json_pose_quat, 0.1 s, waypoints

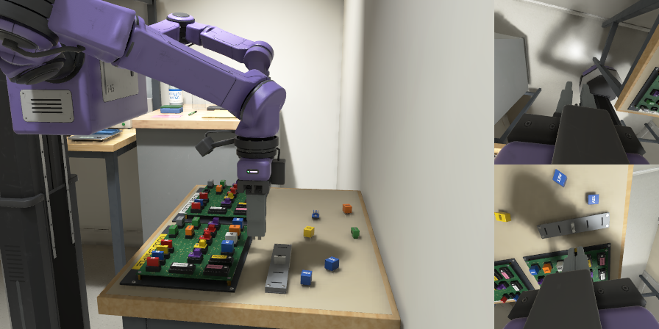R 474 -299 73, 0 -1 -100, 1 -100 1, 5. L 402 364 127, 0 0 -100, 0 -100 0, 19. Base. Camera 560 -996 357, -14 96 -24, 99 14 -1
{"right": {"position": [0.474, -0.299, 0.073], "rotation": [0.003, 1.000, 0.003, 0.000], "gripper": 0.005}, "left": {"position": [0.402, 0.364, 0.127], "rotation": [0.001, -1.000, 0.002, -0.002], "gripper": 0.019}, "base": [0.000, 0.000, 0.000]}

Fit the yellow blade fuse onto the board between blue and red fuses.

{"right": {"position": [0.447, -0.254, 0.073], "rotation": [0.001, 1.000, 0.006, -0.001], "gripper": 0.000}, "left": {"position": [0.403, 0.364, 0.128], "rotation": [0.000, -1.000, 0.002, -0.003]}, "base": [0.000, 0.000, -0.001]}
